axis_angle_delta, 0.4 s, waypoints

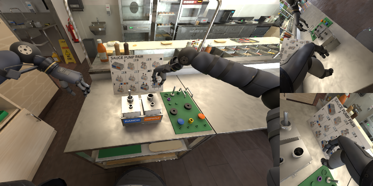R 586 -81 203, 0 2 -100, 71 70 2, 21, tips 15 29 124, 24 65 126, 6 65 125, -10 40 66, -21 39 59. L 441 322 231, -1 0 -100, -10 100 0, 44, tips 15 -17 124, 23 -76 126, 6 -77 125, -10 -40 66, -21 -39 59. Base. Camera 131 5 560, 71 4 -71, 6 -100 0

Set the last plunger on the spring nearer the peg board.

right position: 7.7 -13.2 -4.2; rotation: -0.99 0.10 0.11 1.2; gripper: 2.2; thumb: 0.0 0.0 0.0; index: 0.0 0.0 0.0; middle: 0.0 0.1 0.0; ring: 0.0 0.0 0.0; little: 0.0 0.0 -0.1
left position: 0.0 0.0 0.0; gripper: 4.4; thumb: 0.0 0.1 0.0; index: 0.0 0.0 0.0; middle: 0.0 0.0 0.0; ring: 0.0 0.0 0.0; little: 0.0 -0.1 -0.1
base: 0.0 0.0 0.0
